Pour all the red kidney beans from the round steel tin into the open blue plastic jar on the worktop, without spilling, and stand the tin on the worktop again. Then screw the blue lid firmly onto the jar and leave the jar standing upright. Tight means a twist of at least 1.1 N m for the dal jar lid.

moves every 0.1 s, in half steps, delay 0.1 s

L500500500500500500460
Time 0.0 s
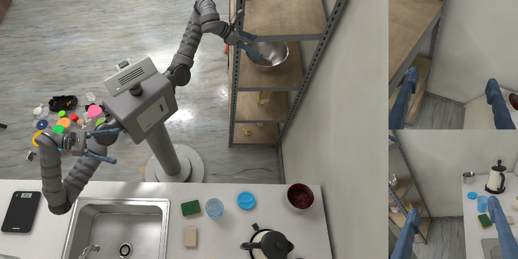C562 R400750362594535503505496400124e324795314 L553740476581558497508483402124e490742551

L486490493498504497460
L464474478496510493460
L434454464491520489460
L411442457489526486460
L391436460486530483460
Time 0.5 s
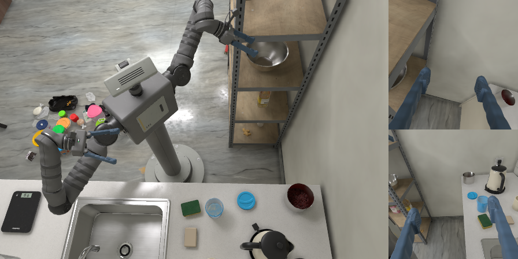C562 R400750362594535503505496400124e324795314 L546735472583554489500480402084e489742551

L381436467485532481460
L372442478484532479500e487520518
L368448487483534477500
L365458501482534476500
L363464512484534475500
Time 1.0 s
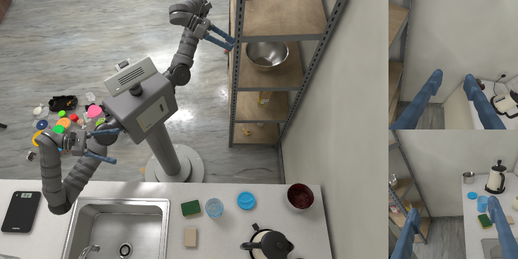C562 R400750362594535503505496400124e324795314 L520723466585539465474472408041e486744554

L362476526483532473500
L365486537483532473500
L368500549480532472500
L373512558479530471500e525578517
L381526567478528469500e535582511
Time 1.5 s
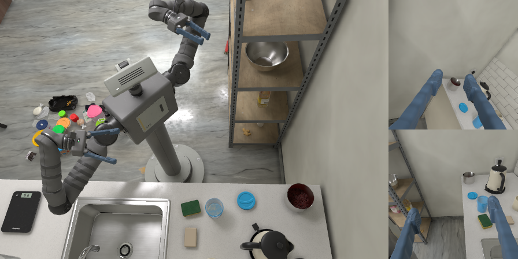C562 R400750362594535503505496400124e324795314 L491719473580515441448468421041e485756560

L392538572480526468500
L408548571481522470500
L423554566480520472500
L440554555482516476500
L455550545483512480500
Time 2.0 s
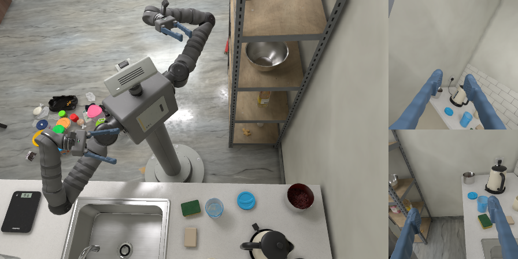C562 R400750362594535503505496400124e324795314 L470728487569487428428471437041e493773561

L471538533489508486500
hold
hold
hold
hold
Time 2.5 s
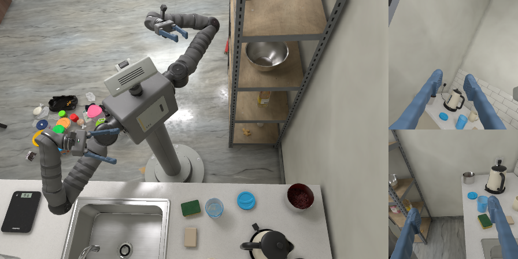C562 R400750362594535503505496400124e324795314 L465734493563476426423473442041e499780559

L500500500e500492500
L498500501e504486495
Le507480493
Le509478492
Le509478492
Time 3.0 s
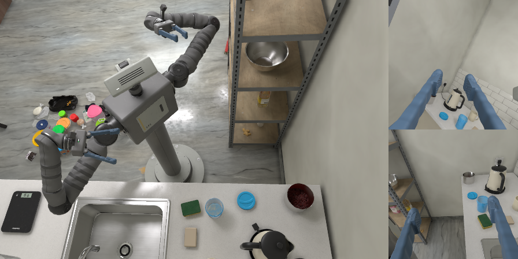C562 R400750362594535503505496400124e324795314 L465734493564477426423473442041e500778559

Le509478492
Le509478492
Le508478490
Le508478490
Le508478490
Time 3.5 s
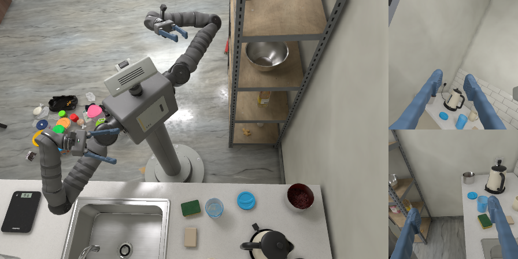C562 R400750362594535503505496400124e324795314 L465734493564477426423473442041e502772556

Le508478490
Le508476490
Le507476488
Le507474488
Le507472488
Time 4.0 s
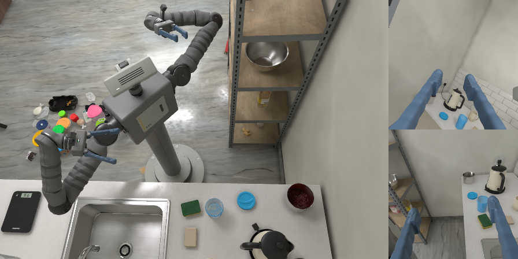C562 R400750362594535503505496400124e324795314 L465734493564477426423473442041e504768554

Le506472487
hold
hold
hold
hold
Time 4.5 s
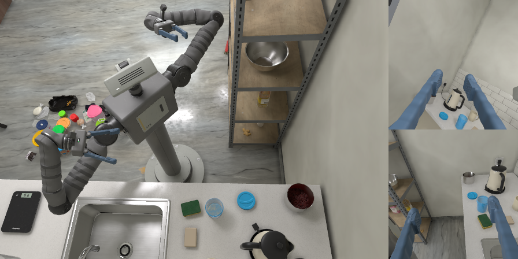C562 R400750362594535503505496400124e324795314 L465734493564477426423473442041e505764552

L518520498504506507500
L535542499510512512500
L549560499515518516500
L550566501516522518500
L549570502519522519500
L549574502519522519500e541616464
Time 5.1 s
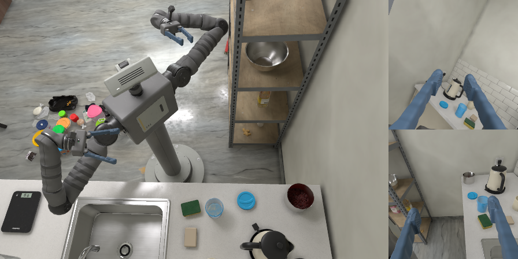C562 R400750362594535503505496400124e324795314 L473743493557489419420470448041e514784549

L548576500520522520500e535614461
L548578498522522519500
L547580496522522519500
L548584493524522518500e495632463
L547586491522522517500e467646471
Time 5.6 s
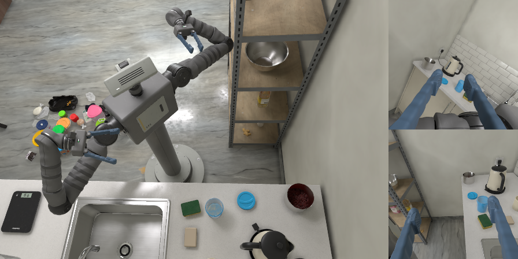C562 R400750362594535503505496400124e324795314 L483760492542509410416466457041e519810540

L547588489522522517500e434656483
L546590487522522517500e403654493
L545592485523520514500e376642503
L542596485522520512500e356624512
L539598482520520509500e340602517
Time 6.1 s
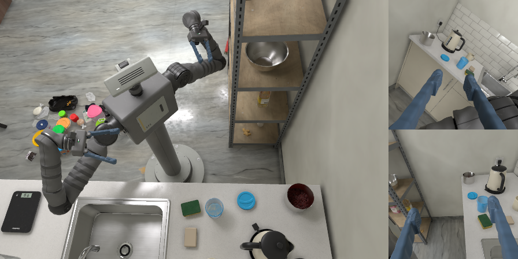C562 R400750362594535503505496400124e324795314 L492777490526527407414463465041e505836537

L536602482517520508500e327578523
L532604480515520505500e333554521
L526608478514520503500e357540511
L521610477512520500500e380532498
L516614473509520499500e395528489
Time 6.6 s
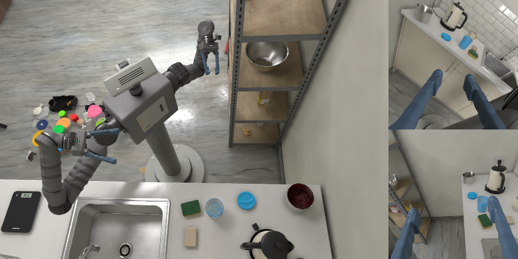C562 R400750362594535503505496400124e324795314 L500799486509539408411462475041e471853541

L511616472507520496500e400522485
L506616468504520495500e404518483
L500616467503518493500e408512483
L495618463503516493500e414510481
L492618458505514492500e420508480
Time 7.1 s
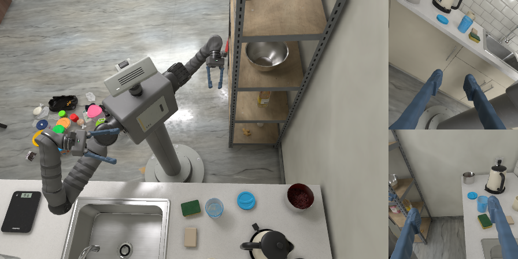C562 R400750362594535503505496400124e324795314 L502826479494542410407464489041e446859537

L488618451505514492500e427506475
L484616446505512490500e432506472
L482616438505510490500e436508467
L482614431507508488500e443510463
L483608418509506487500e453516456
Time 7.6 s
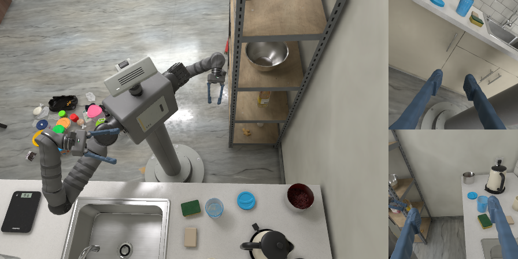C562 R400750362594535503505496400124e324795314 L499851467488545411404471498041e431861530

L488602408510506486500e466520451
L500588393509504485500e487530442
L513570380508504483500e512538438
L533542370505504482500e548546434
L551516365504504483500e580552432
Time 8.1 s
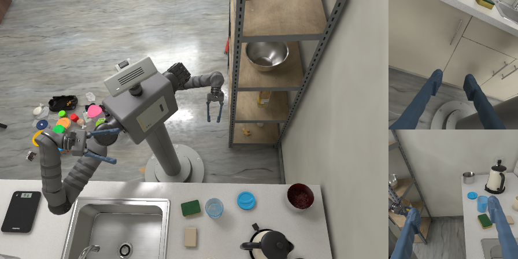C562 R400750362594535503505496400124e324795314 L498871445489550414402481501041e430867518

L568490366502506485500e611550429
L579472371499506487500e632544425
L589456379497506488500e647534425
L595446385495506492500e656516440
L599438391493504493500
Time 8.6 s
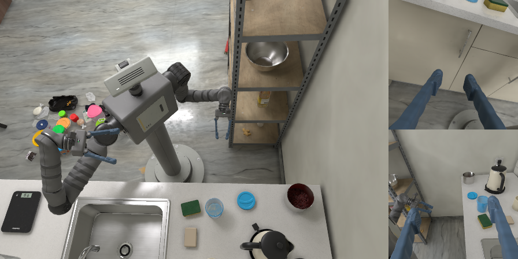C562 R400750362594535503505496400124e324795314 L511869420490551415401490506041e450875506

L602434396491504494500
L603432398491502494500e644480436
L604432400492502495500
L603434398495498496500
L602436396496494498500e621454432
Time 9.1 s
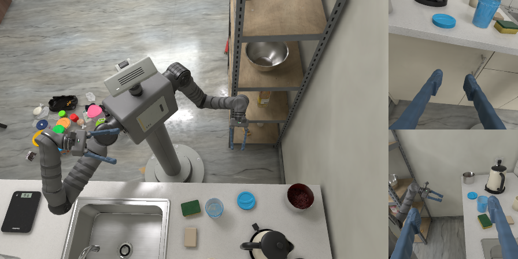C562 R400750362594535503505496400124e324795314 L532856397489548413401495510041e483873492

L602438392498490497500e612446433
L601442390501486497500e608438438
L599446387503484498500e603430439
L596450384506480498500e600422441
L596454384508478497500e596412439
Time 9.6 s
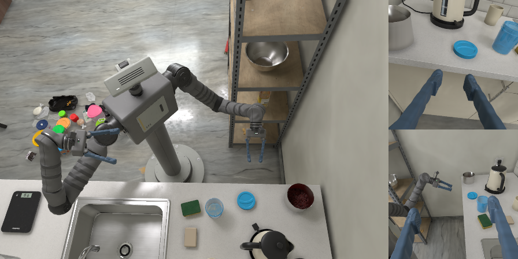C562 R400750362594535503505496400124e324795314 L552844374494548412400497505041e507861478

L595454382511474498500e590402437
L592456384511472498500e581398429
L588458389512472500500e570394427
L578462400512474500500e556396428
L568466414510476501500e545402433
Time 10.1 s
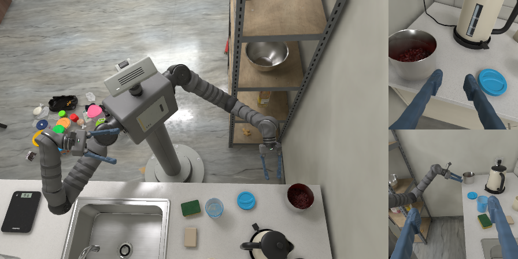C562 R400750362594535503505496400124e324795314 L571835348509555417401499489041e526841463

L556470431507478500500e531414445
L545476448506482501500e521430455
L530484469e513454473
hold
hold
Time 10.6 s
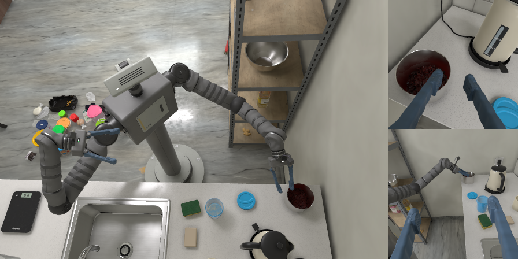C562 R400750362594535503505496400124e324795314 L582830333519560423403500476041e533824451

L503498501500498500500
hold
hold
hold
L504518491
L506536480
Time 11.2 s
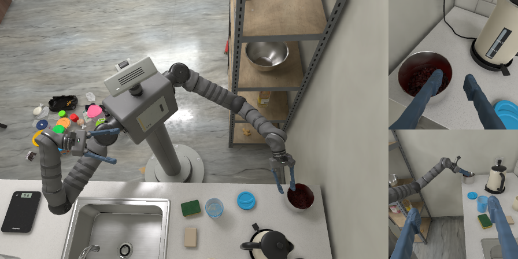C562 R400750362594535503505496400124e324795314 L583829333520560423403500475041e533823451

L508558469
L510564463
L511566465
L509560466
L507548474
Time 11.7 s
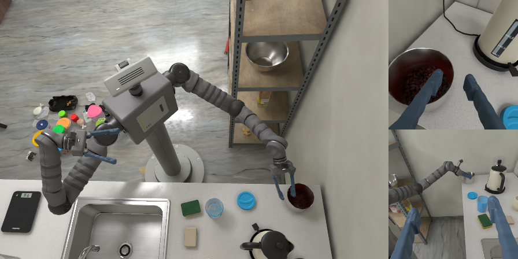C562 R400750362594535503505496400124e324795314 L585841326520560423403500475041e529825444

L504536481
L504522488
hold
hold
L500500500500500500460
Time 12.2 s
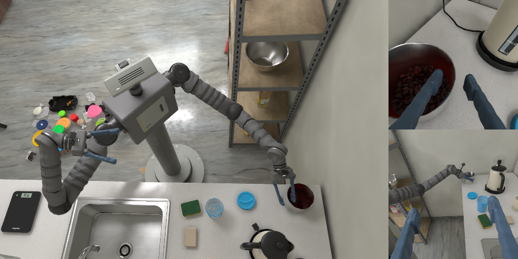C562 R400750362594535503505496400124e324795314 L586847323520560423403500475041e527825441

hold
hold
hold
hold
hold
hold
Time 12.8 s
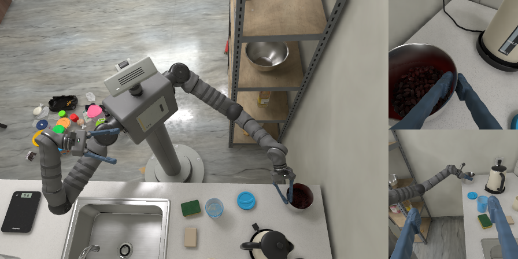C562 R400750362594535503505496400124e324795314 L585847323520560423403500475002e527825441

hold
hold
hold
L501478502
L501454502
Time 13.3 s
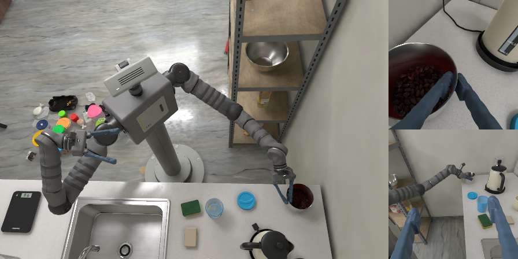C562 R400750362594535503505496400124e324795314 L585848323520560423403499475002e527825441

L500420500
L494398499501498497500e524448504
L478390495
L458392494499496498500e524452511
L432414491499496498500e520468516
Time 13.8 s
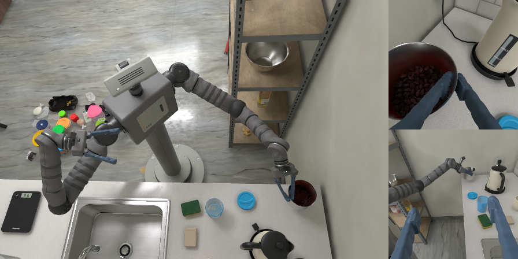C562 R400750362594535503505496400124e324795314 L584830323521560423404500473002e531818442

L414436488e517474520
L410460489500498500500e514480517
L417472489e509486511
L431482492500498500500e505492504
L445486492e504490502
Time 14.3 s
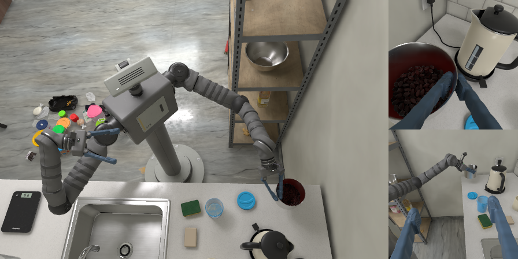C562 R400750362594535503505496400124e324795314 L567819320523560424404499471002e534812445

L466490495e504490502
hold
hold
hold
L469492496499500503500
L438488492500498507500e503484498
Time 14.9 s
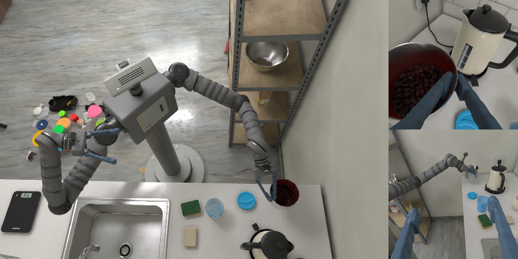C562 R400750362594535503505496400124e324795314 L561818320523560424405499470002e535811445

L403482486500498514500e501480490
L388480484499496517500e499478484
L376480484499498520500e497474481
L370478483499498520500e494476473
L368478483500498522500e493470471
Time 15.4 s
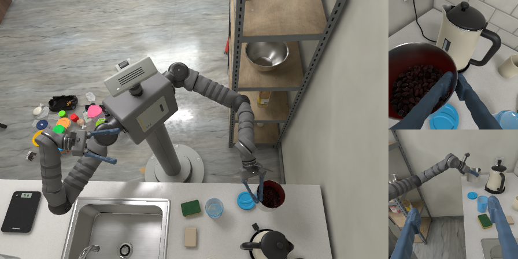C562 R400750362594535503505496400124e324795314 L540814317518562423406488468002e535807442

L368476483500496522500e490468466
L368478483500496522500e487470461
L369476484499496520500e487464461
L368478483500498522500e482470457
L369476482499498520500e479464456
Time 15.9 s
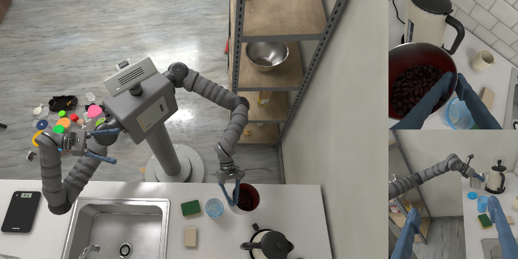C562 R400750362594535503505496400124e324795314 L512809313510563423410472465002e532800434

L368478483500498522500e474466452
L370478483500496522500e470468450
L369476484498496523500e469462451
L370476483498496523500e465470449
L376478484497496528500e462488451
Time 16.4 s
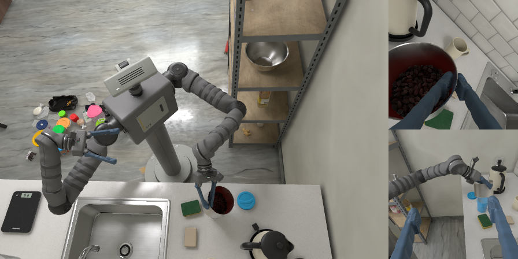C562 R400750362594535503505496400124e324795314 L484805309502563423417457463002e525793423

L389480486497498535500e462514455
L423484490495498541500e475538476
L459490495495500544500e489556498
L494496499495500544500
L513498501495500544500
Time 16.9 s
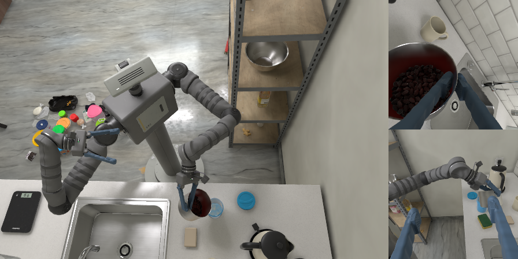C562 R400750362594535503505496400124e324795314 L465802307488560421431438463002e520798418

L523498502494500539500
L524496504497500535500
L521496503498500530500
L517496504497500525500
L510498501
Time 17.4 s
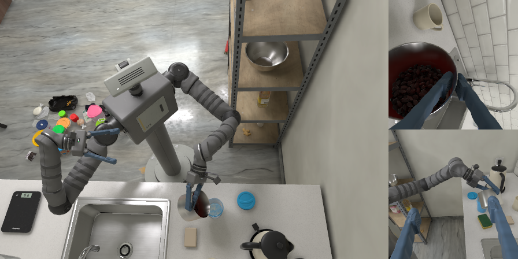C562 R400750362594535503505496400124e324795314 L469801307472552419452420465002e521811423

hold
L502498499499500503500
hold
hold
hold
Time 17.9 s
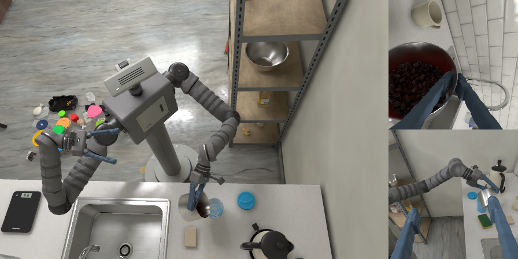C562 R400750362594535503505496400124e324795314 L470801307468549419458416466002e521814424

hold
hold
hold
hold
hold
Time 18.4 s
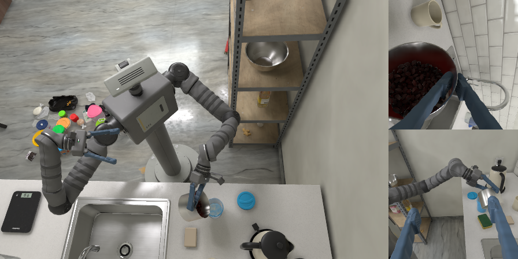C562 R400750362594535503505496400124e324795314 L470801307468549419458416466002e521814424

hold
L504500502499500506500
L509504504499498513500
L515506505499498520500
L519508504497500525500
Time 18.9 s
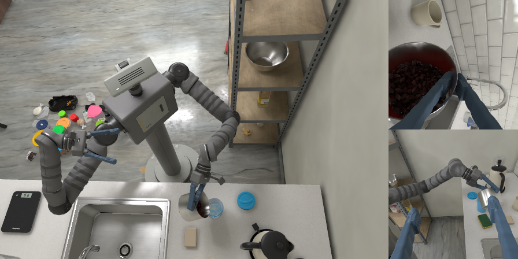C562 R400750362594535503505496400124e324795314 L471801307467547418460415467002e521816425

L524506504497500528500
L528510503496500531500
L528510503496500531500
L528510503495500529500
L524508504496500527500
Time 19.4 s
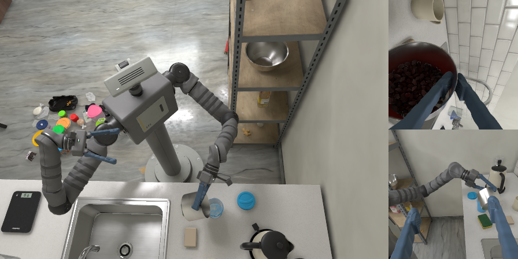C562 R400750362594535503505496400124e324795314 L476804308457537417480407469002e519828430

L521508503496500524500
L518508503500500522500
L520508501499498520500
L518506503497498518500
L517504504497500518500
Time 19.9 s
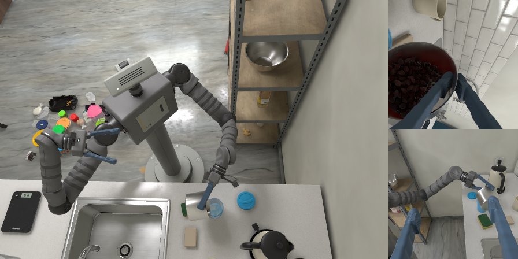C562 R400750362594535503505496400124e324795314 L481806308452528417495405471002e517833432

L515500502497500518500
L517498501499500517500
L517498501499500517500
L517498504499500517500
L517500504497500518500
